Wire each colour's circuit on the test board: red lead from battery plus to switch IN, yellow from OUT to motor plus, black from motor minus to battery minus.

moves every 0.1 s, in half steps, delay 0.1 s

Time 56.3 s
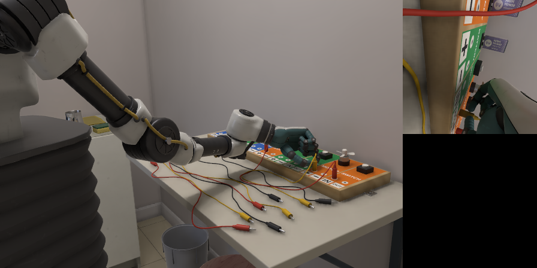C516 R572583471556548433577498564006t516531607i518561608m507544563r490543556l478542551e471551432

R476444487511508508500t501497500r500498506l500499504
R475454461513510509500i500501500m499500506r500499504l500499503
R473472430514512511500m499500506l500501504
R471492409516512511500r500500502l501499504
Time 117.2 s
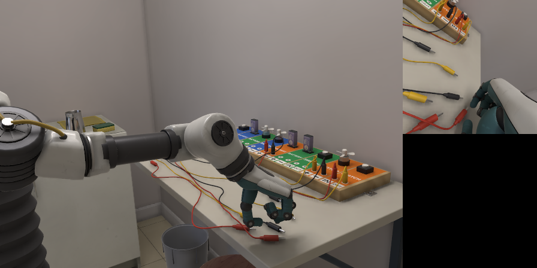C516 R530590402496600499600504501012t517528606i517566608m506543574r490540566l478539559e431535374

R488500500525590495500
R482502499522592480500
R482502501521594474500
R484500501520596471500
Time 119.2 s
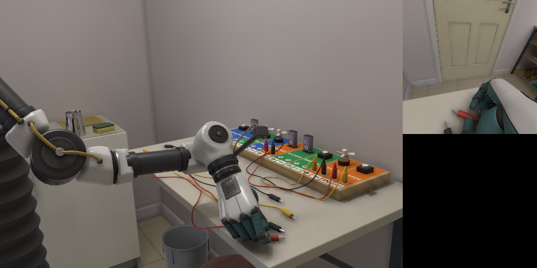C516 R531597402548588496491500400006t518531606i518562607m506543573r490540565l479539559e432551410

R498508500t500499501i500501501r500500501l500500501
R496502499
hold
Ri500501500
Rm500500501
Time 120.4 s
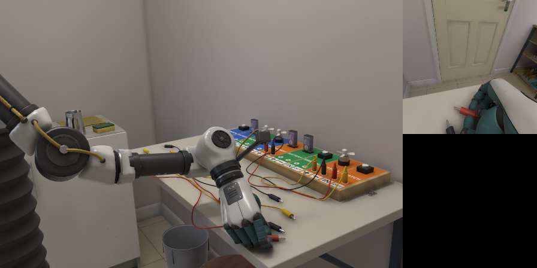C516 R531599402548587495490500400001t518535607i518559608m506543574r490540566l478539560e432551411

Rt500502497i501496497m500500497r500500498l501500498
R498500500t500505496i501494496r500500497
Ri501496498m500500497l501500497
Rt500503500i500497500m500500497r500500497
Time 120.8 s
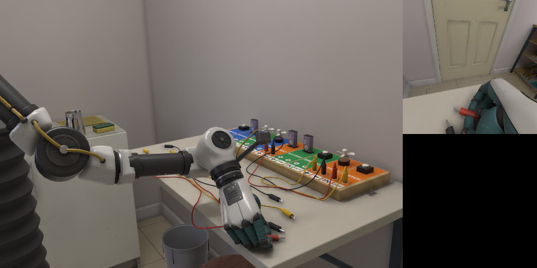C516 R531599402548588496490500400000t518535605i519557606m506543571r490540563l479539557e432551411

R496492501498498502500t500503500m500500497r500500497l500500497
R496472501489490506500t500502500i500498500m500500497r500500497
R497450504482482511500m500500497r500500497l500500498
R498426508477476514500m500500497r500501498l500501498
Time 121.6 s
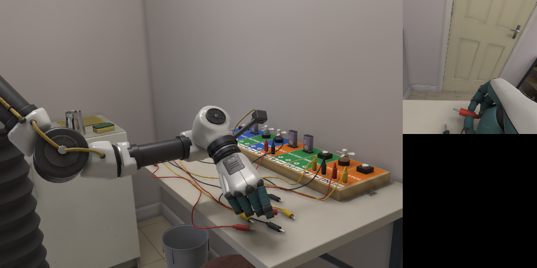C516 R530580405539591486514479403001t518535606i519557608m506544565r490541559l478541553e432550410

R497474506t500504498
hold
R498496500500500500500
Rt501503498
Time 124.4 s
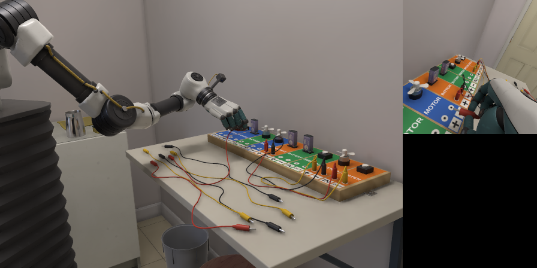C516 R530577523541591500553476419001t518535606i518557608m506544565r490542558l478541553e438550488

R484492507483484503500
R471488515465470503500
R461486521454460505500
R461486523452458505500
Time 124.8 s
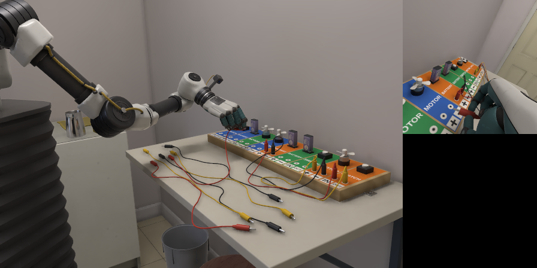C516 R526576525540591490566464434001t518535606i518557608m506544565r490542558l478541553e435553488

R465486526452458505500
R468486528454458505500
R476486532454458505500
R485486538454458505500
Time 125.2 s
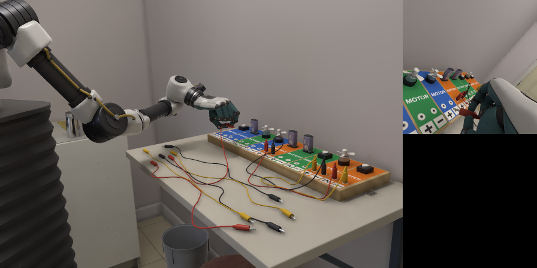C516 R521574529541588475580453463001t518535606i518557608m506544565r490542558l478541553e430556489

R493488546452458505500
R500488553452460507500
R506488556454460505500
R508488556454458505500
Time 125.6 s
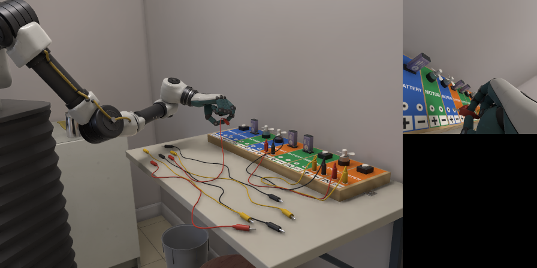C516 R520572538546579460587451502001t518535606i518557608m506544565r490542558l478541553e428556494

R508492552454458505500t500504499i501496498
R507496550454458505500i501495497m500500499r500500499l500501499
R506506542454458505500t500505498i501494497m500501498
R506512534454458505500t501506497i501494496r500501498l500501499
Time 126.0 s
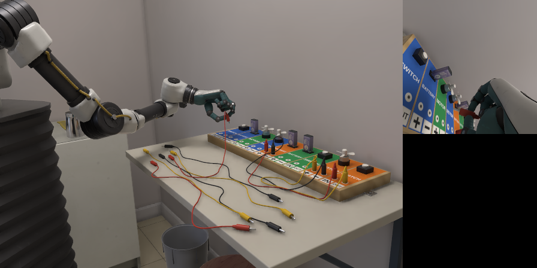C516 R523571549557566450582463544001t518535606i519556608m506545564r490542557l478541552e427555499

R507520526454458507500t501507497i501493497l500500499
R506524520454458505500i501493496m500500499
R508528514458462506500t501508497
R504530511464468505500
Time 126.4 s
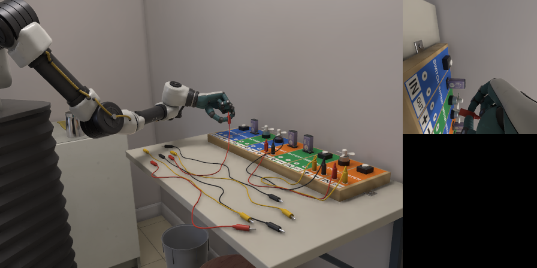C516 R525575553567554449569481570001t518535606i519556608m507545563r490543556l478542551e427556498

R502528509475476503500t501506497i501494496
R499528506484484501500t501504499i501496498
R498518502492492500500t501503499i501497498m500500501r500500501
Rm500500502l501500501
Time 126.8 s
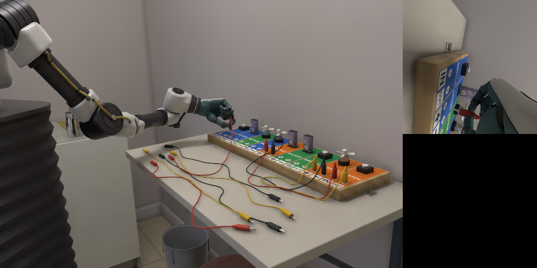C516 R526581554573547451558495581001t518535607i519556608m507545563r490543556l478542551e426556498

Rm500499502r500499501
Rr500499501
hold
R498498500500500502500
R498502502495500503500
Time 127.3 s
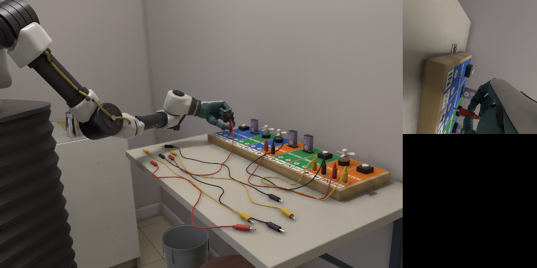C516 R526581554573548451557496582001t518535607i519556608m507544565r490542558l478541552e426556498

R498504502495500503500
R496506501
R496504499
hold
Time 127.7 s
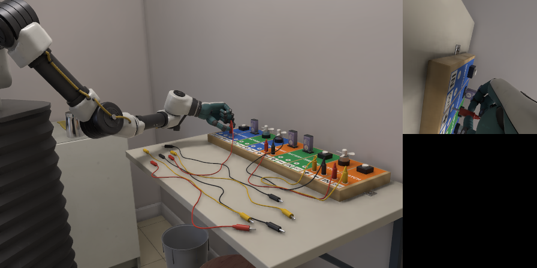C516 R526583555572548450558499582001t518535607i519556608m507544565r490542558l478541552e426556499

hold
hold
hold
hold
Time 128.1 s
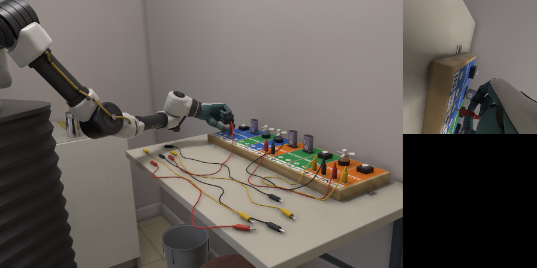C516 R526583555572548450557499582001t518535607i519556608m507544565r490542558l478541552e426556499

hold
R496496501
hold
hold
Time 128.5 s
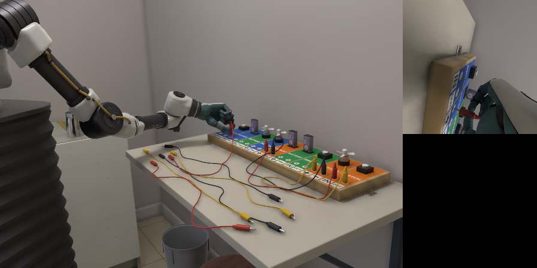C516 R525583555572548450557499582001t518535607i519556608m507544565r490542558l478541552e426556499

hold
R498498500t500505497m500500501r500500501l500499501
R498500498t501508496i501494497
Rt501510495i501492496m500500499r500500499l501500500
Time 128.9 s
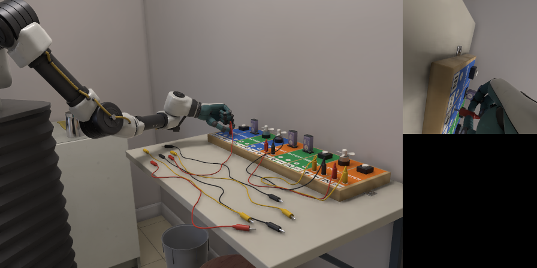C516 R525584555572548450557499582000t518535606i519557608m507544566r490542558l478541553e426556499

Rm500501498r500501498l500501499
R496498499
Rm500501499l500501499
Ri502491495m500500499r500500499
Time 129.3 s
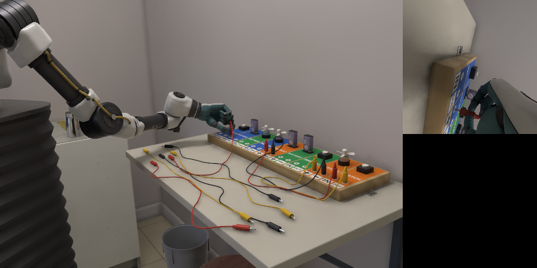C516 R525584555572548450557499582000t518536606i518557608m507545564r490543557l478542552e426556499

hold
hold
R498500500
R498504498
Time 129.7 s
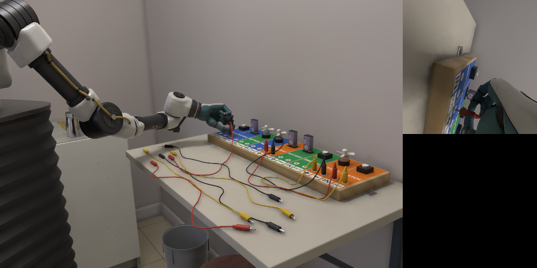C516 R525584555572548450557499582000t518536606i519557608m507545563r490543556l478542551e426556499

R496508497t502510495i501490494
R496510497t502512494i502488493
R496510497t503514492i503487492
R496512497t503516491i503485491
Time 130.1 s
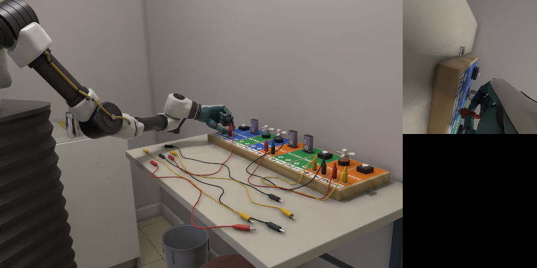C516 R525586555572548450557498582000t518536606i518557608m507545563r490543556l478542551e426556499

R498516498t503517490i504483489
R498518498t503519489i504482488
R496518499
R496516499t504519489
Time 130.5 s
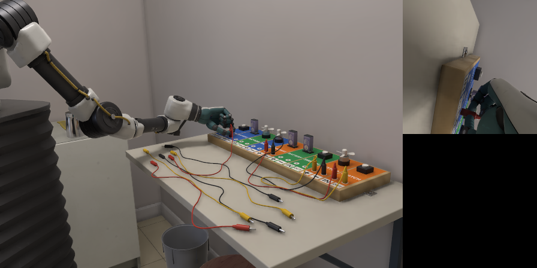C516 R525587555573547450557498582000t517536606i518557608m507545563r490543556l478542551e426556499

R496518499
hold
R498498500
hold
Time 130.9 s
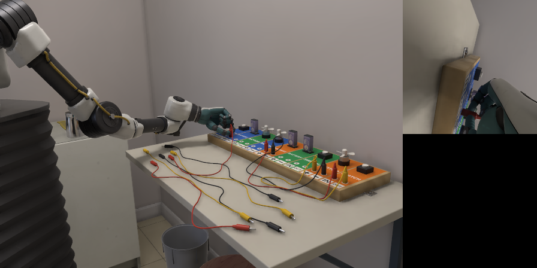C516 R525587555572548450557498582000t516536606i518557608m507545563r490543556l478542551e426555499

hold
hold
hold
hold
R496496499t503511494i502489493
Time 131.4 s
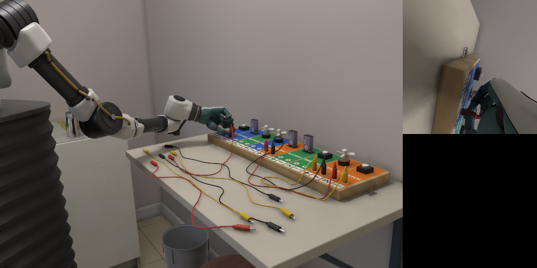C516 R525587555572548450557499582000t517536606i518557608m507545563r490543556l478542551e426556499

R496492501t500501500i500499500
R489486504t500498500i500502500
R482478511t500496501i500504500
R477464514504502503500t500493499i499509499m500499502r500499502l500499501
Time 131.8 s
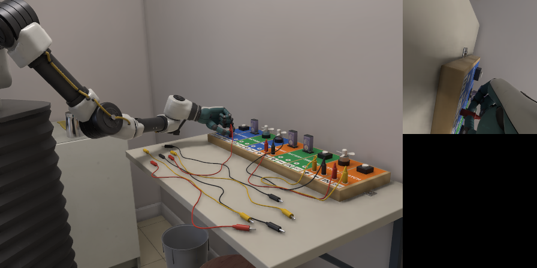C516 R525586555572548450557499582002t517535606i518558608m507545563r490543556l478542551e425556499

R477454512507502507500t500494501m500499506l500498503
R482438509515504515500t500497500i499504500r500498506l501498506
R484432507519506520500m500500506r500499504l500500504
R491448506515504515500m500500506l500500503
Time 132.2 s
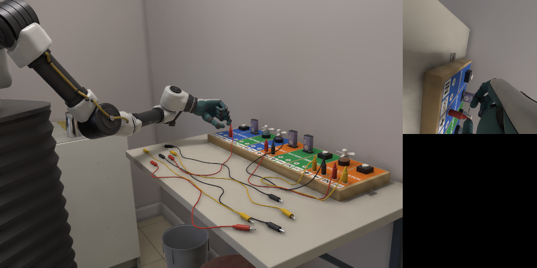C516 R520576558567558453560497580011t517529607i517566608m507544569r490541561l478540556e425556500

R493474503r500500502l500500502
hold
Rr500500502
Rr500500502l501500501
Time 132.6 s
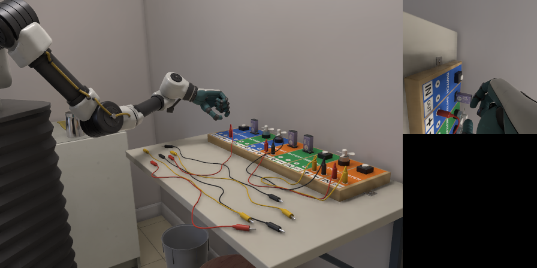C516 R520573559564561454560496580011t517529606i517566608m507544574r490541564l478540558e426555500

Rr500500502 B498498496
B494491486
Rl500499501 B489482473
B486477465
B486477466
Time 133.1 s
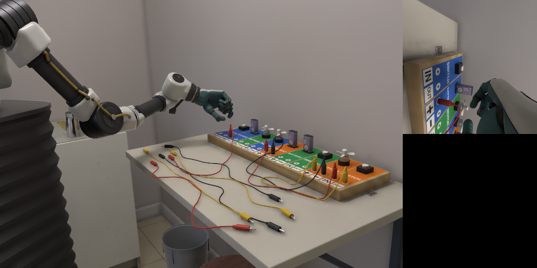C516 R527573542561561450565496576011t517529606i517566608m507544574r490541565l479539560e430555489

B489483475
hold
hold
hold
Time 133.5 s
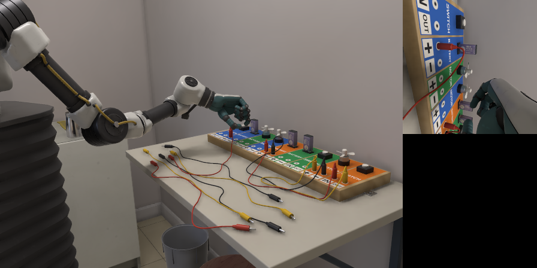C516 R533573527559562448568496573011t517529606i517566608m507544574r490541565l479539560e432555481

hold
hold
hold
hold
